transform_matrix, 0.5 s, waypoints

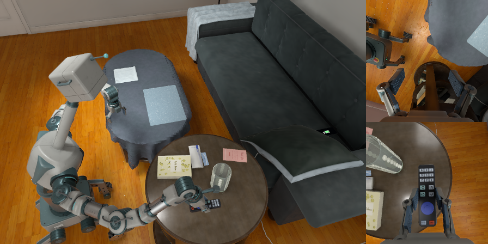R 708 -541 448, 42 -9 -90, -22 -97 -1, 38. L 468 236 315, -1 0 -100, 94 33 -1, 96. Base. Camera 433 -918 1521, 26 60 -75, 92 -38 1
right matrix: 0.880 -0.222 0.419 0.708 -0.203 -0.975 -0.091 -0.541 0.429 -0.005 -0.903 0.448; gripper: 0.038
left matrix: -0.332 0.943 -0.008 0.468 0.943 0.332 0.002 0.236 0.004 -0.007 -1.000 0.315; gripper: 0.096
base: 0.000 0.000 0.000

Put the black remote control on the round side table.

right matrix: 0.891 -0.152 0.427 0.775 -0.139 -0.988 -0.062 -0.517 0.431 -0.004 -0.902 0.336; gripper: 0.033
left matrix: -0.332 0.943 -0.008 0.468 0.943 0.332 0.001 0.236 0.003 -0.007 -1.000 0.315
